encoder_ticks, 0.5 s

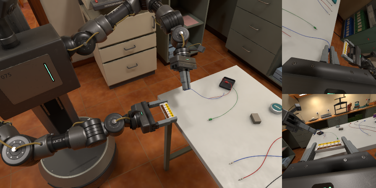R joints 71 -20 -81 61 -6 -6 -113, 537 398 84, 25 97 -5, 97 -25 1, 80. L joints 25 109 -32 112 -21 19 -48, 494 519 105, 72 -39 -58, -6 -86 50, 7. Torso joints 513. Camera 899 96 672, -61 32 -72, 53 84 -7
2859,1821,1124,2741,1985,1982,763,80,2329,3288,1683,3327,1811,2261,1497,7,513

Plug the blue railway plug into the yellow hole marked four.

2859,1821,1124,2740,1986,1983,763,70,2407,3210,1548,3278,2040,2419,1229,0,513
